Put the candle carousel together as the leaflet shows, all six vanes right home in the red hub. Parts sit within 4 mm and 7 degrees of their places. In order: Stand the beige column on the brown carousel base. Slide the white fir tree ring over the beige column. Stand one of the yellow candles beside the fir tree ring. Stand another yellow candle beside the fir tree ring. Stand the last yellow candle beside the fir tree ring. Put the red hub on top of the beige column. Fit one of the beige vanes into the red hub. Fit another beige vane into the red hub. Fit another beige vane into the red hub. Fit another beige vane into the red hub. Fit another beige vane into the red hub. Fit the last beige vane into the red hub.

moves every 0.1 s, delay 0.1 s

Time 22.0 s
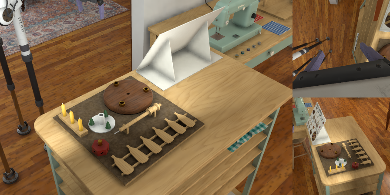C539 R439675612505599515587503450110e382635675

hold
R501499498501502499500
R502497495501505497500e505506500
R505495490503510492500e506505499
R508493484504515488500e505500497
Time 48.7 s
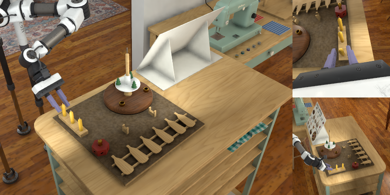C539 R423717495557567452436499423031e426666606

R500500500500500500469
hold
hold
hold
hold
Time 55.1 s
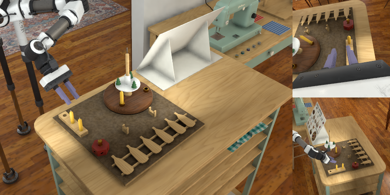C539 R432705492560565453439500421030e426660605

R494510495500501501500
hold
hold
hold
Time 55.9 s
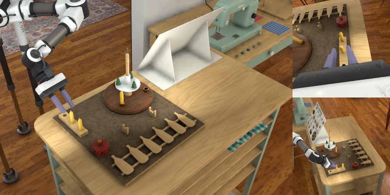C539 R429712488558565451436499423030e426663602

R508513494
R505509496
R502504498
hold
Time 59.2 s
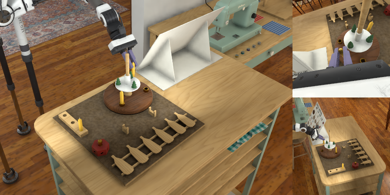C539 R491702546545565439420498440012e411660655

R522503468500505499500
R512507472500503499500
R504509483500502500500
R501508493500501500500
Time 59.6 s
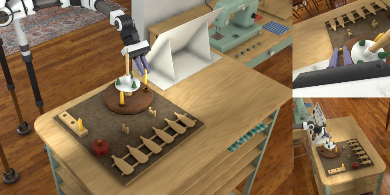C539 R502703534541565436416499445012e419665640

R500505498
hold
hold
hold
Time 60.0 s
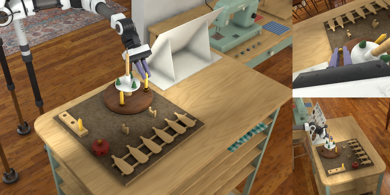C539 R503705532541565436416499446012e420667639

hold
R500502500501500500500
R500504500
R500505500501500500500
R500505500
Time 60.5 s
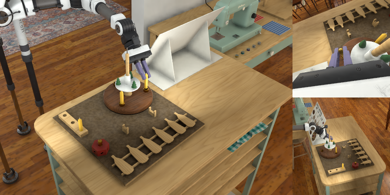C539 R503706532541566437416500446012e420667638

R500505500
R500505500
R500506500
R500506500
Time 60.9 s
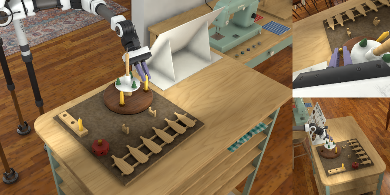C539 R503708532541566437416500446012e420667638

R500505500
R500504500
R500503500
hold
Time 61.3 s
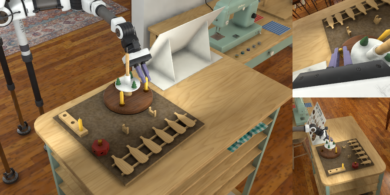C539 R503710532541566437416500446012e420669638

hold
R500501500500500500511
hold
hold
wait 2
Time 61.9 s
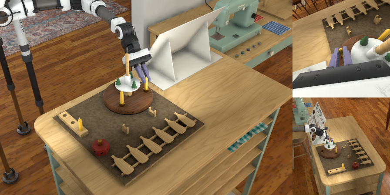C539 R503711532541566437416500446016e420669638

hold
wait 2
R500494501
R499487502
R496478505
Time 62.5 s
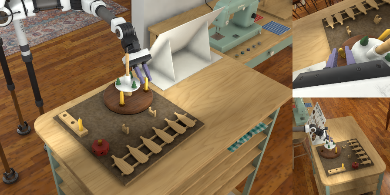C539 R503710532541566437416500446023e420668639

R492471510500499500507
R485469519500497500500
R476472526500496500500
R465481528499495500500
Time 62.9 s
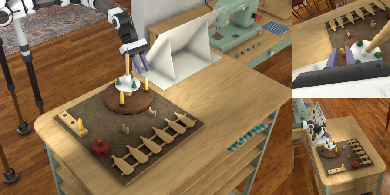C539 R499699536542566438417500444023e417661644

R457490524499494500500
R451498510500493500500
R449503494500493500500
R453506475499493500500e500487494
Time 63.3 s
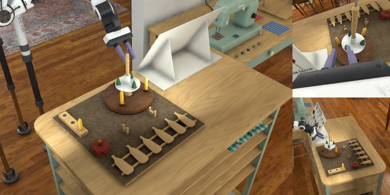C539 R482693546548565441422501437030e407650658

R459507461499494500500
R466508449499494500500
R471508444500494500500
R472509443500495500500e527504447
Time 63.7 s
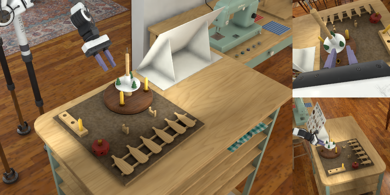C539 R464696531554564445429500430030e411648651

R472509443499496500500e523503445
R471509444
R469510444500498500500
R470511446500498500500
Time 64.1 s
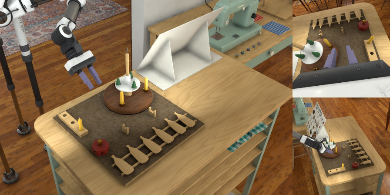C539 R451700507557564448433499426030e421650627

R471512448500498500500e507507440
R478514457500498500500e503508449
R484515466e500509459
R492514480
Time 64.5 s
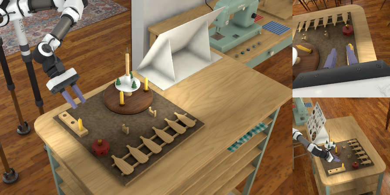C539 R439705485559564450435499424030e425654602

R497509490
R500505497
hold
hold
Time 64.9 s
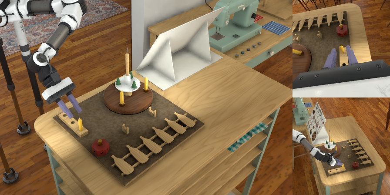C539 R437709479559564450436499423030e425657595

hold
R503503498500499500500
R505508496
R508514494
R509516492
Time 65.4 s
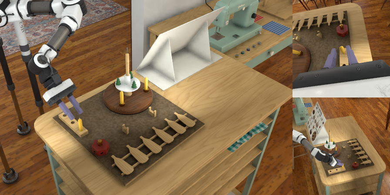C539 R439711478559564451436499423030e425658595

R508513493
R505509496
hold
R500501500
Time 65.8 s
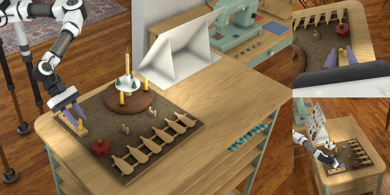C539 R442717476559564451436499423030e425662592

R500500500499500499469
hold
R500500500500500500500
hold
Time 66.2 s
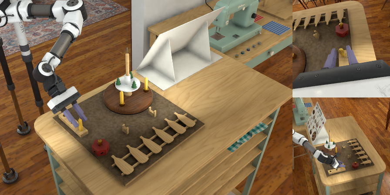C539 R442717476560563450436499423030e425662592

hold
hold
hold
hold
R500496500
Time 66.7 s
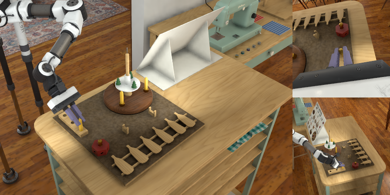C539 R442717476559563450436499423012e425662592

R500490501
R502483506
R506478513500499500500
R513478527500497500500e500482525
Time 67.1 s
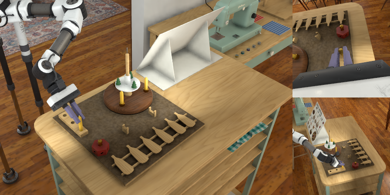C539 R442713476559563450436499423013e425660594

R516482538500496500500
R521488549500495500500
R525492556500495500500
R526493559500495500500e492491554
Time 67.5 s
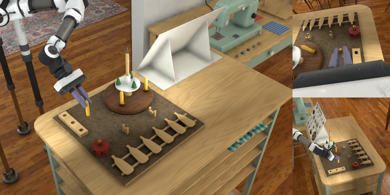C539 R449705492562563453441499420013e425654608

R525494559501494500500e489490552
R525495559501494500500e486492550
R526495559500494500500e483494550
R524496556500495500500e482497545
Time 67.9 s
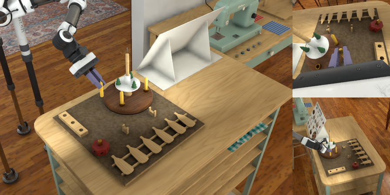C539 R460703517566563459447500415013e420651631

R521499550500496500500e482498539
R517504538500496500500
R512508527
R506509514
